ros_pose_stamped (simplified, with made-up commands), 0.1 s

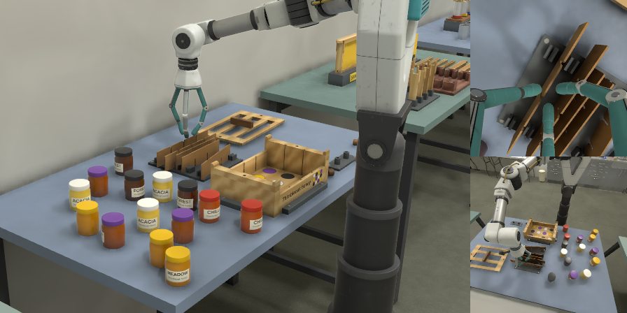R 654 -392 78, 0 1 -100, -98 21 0, 24, tips 0 -18 199, 16 9 200, -16 9 200. Base. Camera -217 1395 800, 34 -86 -37, -92 -38 3
pose: {position: {x: 0.6537, y: -0.3922, z: 0.0781}, orientation: {x: -0.630, y: 0.777, z: 0.003, w: 0.001}}
gripper: {position: 0.0236}
thumb: {thumb_x: 0.0000, thumb_y: -0.0179, thumb_z: 0.1993}
index: {index_x: 0.0161, index_y: 0.0088, index_z: 0.1998}
middle: {middle_x: -0.0161, middle_y: 0.0088, middle_z: 0.1998}
base: {forward: 0.0000, left: 0.0000, turn_left: 0.000}

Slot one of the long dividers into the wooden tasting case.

pose: {position: {x: 0.6554, y: -0.3893, z: 0.0595}, orientation: {x: -0.631, y: 0.776, z: 0.003, w: 0.001}}
thumb: {thumb_x: 0.0000, thumb_y: -0.0176, thumb_z: 0.1992}
index: {index_x: 0.0158, index_y: 0.0087, index_z: 0.1996}
middle: {middle_x: -0.0158, middle_y: 0.0087, middle_z: 0.1996}
base: {forward: 0.0000, left: -0.0001, turn_left: 0.000}
